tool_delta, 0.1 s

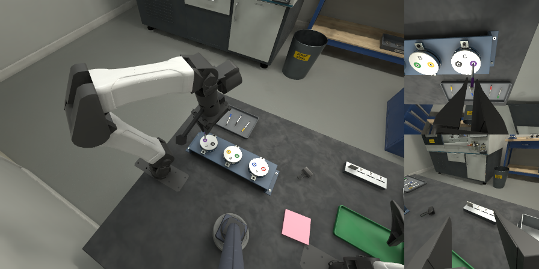R 542 505 125, -5 27 96, 99 -14 9, 75. L 11 520 362, 18 97 18, -70 0 72, 14. Camera 633, 0 83 56, 100 0 0

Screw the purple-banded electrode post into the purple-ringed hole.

R500500500500500500500 L500499500487500453500
